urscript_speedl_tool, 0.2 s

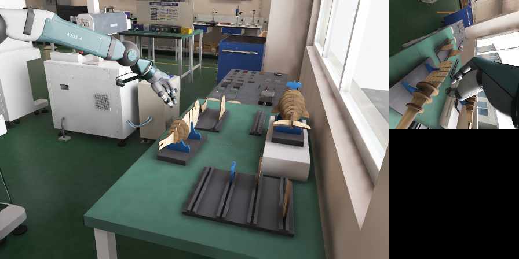R -68 340 1021, 51 85 -13, 33 -6 94, 7, tips 15 31 124, 16 63 125, 6 44 74. Base. Camera 541, 1 40 92, 100 -3 0

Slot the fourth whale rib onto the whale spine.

speedl(in_tool([-0.009, 0.000, 0.000, 0.00, 0.00, 0.00]), a=5)
rq_move(235)
set_thumb([0.000, 0.000, 0.000])
set_index([0.000, 0.000, 0.000])
set_middle([0.000, 0.000, 0.000])
set_base([0.000, 0.000, 0.00])
